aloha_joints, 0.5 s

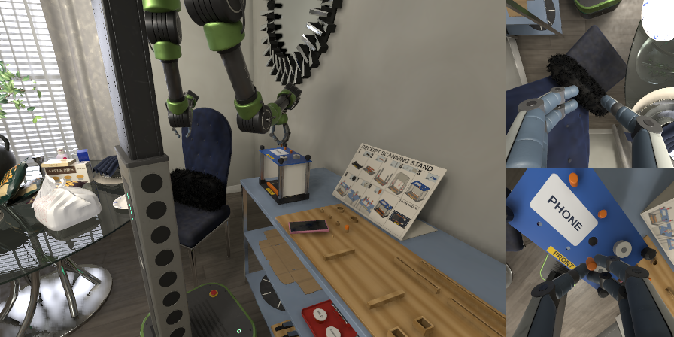R joints -25 24 84 35 -110 92, 534 38 284, 6 -10 -99, 57 -82 12, 0, tips 0 -9 144, 12 14 148, -12 2 144. L joints 59 12 95 -42 -109 -94, 248 639 253, 0 0 -100, -93 37 0, 32, tips 0 25 145, 12 -25 146, -12 -25 147. Torso joints 831. Base. Camera -256 -867 582, 53 77 -34, 82 -57 -2
[1.035, 0.209, 1.660, -0.734, -1.896, -1.645, 0.26, 0.000, 0.025, 0.145, 0.012, -0.025, 0.146, -0.012, -0.025, 0.147, -0.434, 0.422, 1.462, 0.616, -1.926, 1.604, 0.00, 0.000, -0.009, 0.144, 0.012, 0.014, 0.148, -0.012, 0.002, 0.144, 0.831, 0.000, 0.000, 0.000]

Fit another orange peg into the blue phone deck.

[1.035, 0.207, 1.665, -0.734, -1.897, -1.646, 0.26, 0.000, 0.025, 0.145, 0.012, -0.025, 0.146, -0.012, -0.025, 0.147, -0.591, 0.590, 1.107, 0.586, -1.770, 1.493, 0.00, 0.000, -0.002, 0.142, 0.012, -0.001, 0.142, -0.012, 0.001, 0.143, 0.831, 0.000, 0.000, 0.000]
